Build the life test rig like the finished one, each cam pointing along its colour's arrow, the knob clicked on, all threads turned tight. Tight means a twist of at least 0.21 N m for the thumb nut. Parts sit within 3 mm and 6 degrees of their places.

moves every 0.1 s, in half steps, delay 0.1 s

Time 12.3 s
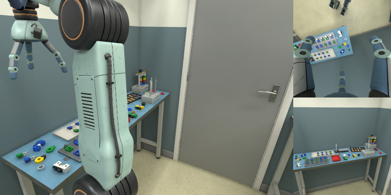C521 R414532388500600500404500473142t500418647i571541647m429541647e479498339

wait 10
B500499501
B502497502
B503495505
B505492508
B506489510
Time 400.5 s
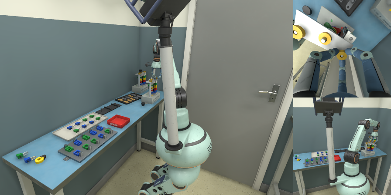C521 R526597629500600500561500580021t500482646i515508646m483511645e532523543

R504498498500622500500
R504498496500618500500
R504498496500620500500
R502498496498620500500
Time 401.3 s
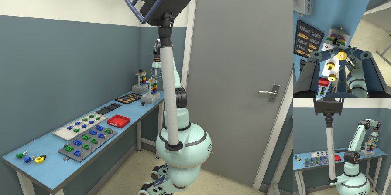C521 R526598629500600500565500424021t500481646i515508646m483510645e532523543

R498498498500568500500t500497500i503502500m497502500
Rt500495500i505504500m495503500
Rt500492500i508506500m492504501
Ri508506500m495502501
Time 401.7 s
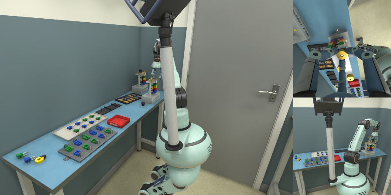C521 R526597629500600500529500404030t500477647i519510646m480512645e532523543

R502500500t500496500i505503500
R502500500500486500500i501501500
R500500500500442500500
R500500500500400500500
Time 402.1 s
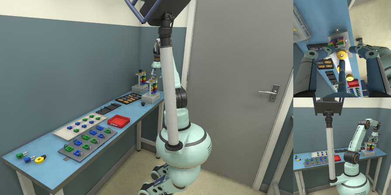C521 R526597629500600500538500407041t500471647i525514646m476514646e532523543

R500500500500382500500
R500500500500382500500
R500500500500382500500
R500500500500380500500
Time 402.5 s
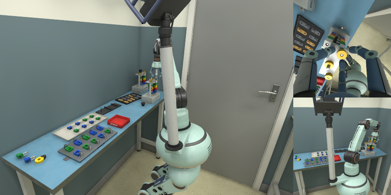C521 R526597629500600500595500468041t500471647i524514646m476514646e532523543

R500500500500380500500
R500500500500378500500
R500500500500380500500
R500500500500382500500
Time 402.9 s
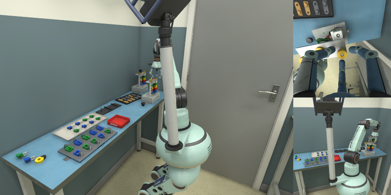C521 R526597629500600500584500554041t500471647i524514646m476514646e532523543

R500500500500378500500
R500500500500382500500
R500500500500382500500
R500500500500380500500t500501500
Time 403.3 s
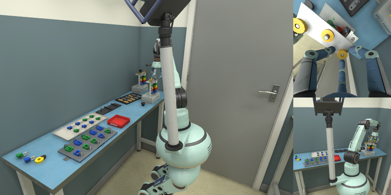C521 R526597629500600500511500599041t500471647i524514646m476514646e532523543

R500500500500380500500t500508498i491495497m509495497
R500500500500382500500t500502500i499499500m501499500
R500500500500380500500t500509497i489493496m511494496
R500500500500380500500t500499500i501500501m499501501
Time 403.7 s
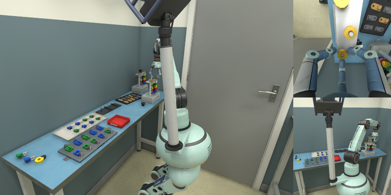C521 R526597629499600500429500570032t500476646i520512645m480512645e532523543

R500500500500382500500t500509497i490494496m510494496
R500500500500378500500t500497502i503502502m497502502
R500500500502380500500t500497502m497502502
R500500500502382500500t500500501i498498499m504500499
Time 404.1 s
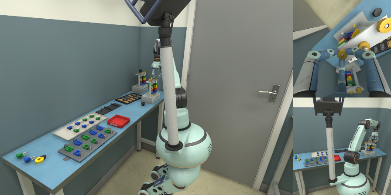C521 R526597629499600500401499489026t500479645i518511645m481510645e532523543

R500500498500380500500t500512495i484491492m517491492
R500500500500382498500t500522489i474485484m526485484
R500500500500382498500t500520489i476486484m526486483
R500498500500396500500i477487485
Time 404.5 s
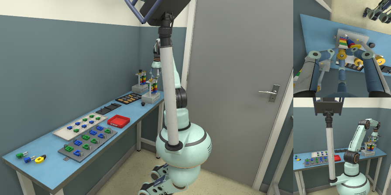C521 R526597629500600500446500416021t500481645i515508644m483509645e532524543

R500498500500440500500
Ri477489486
Rt500514493i481491490m521489488
Rt500511495i484493492m517491491
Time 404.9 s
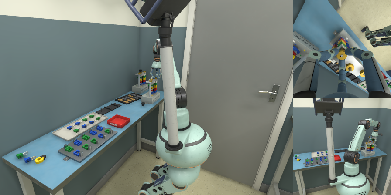C521 R526597629500600500481500402021t500481645i515508644m484509645e532524543

hold
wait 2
R500500500500546500500
R500500500500592500500
R500500500500608500500t500513494i482493490m518489489
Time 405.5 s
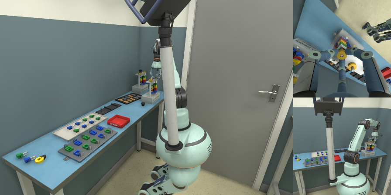C521 R526597629500600500450500414021t500481645i516507644m484510645e532524543

R500500500500608500500t500515493i479492488m521487487
R500500500500612500500t500517491i476491486m523486485
R500498500500610500500t500518490i475490484m525485483
R500498500500612500500
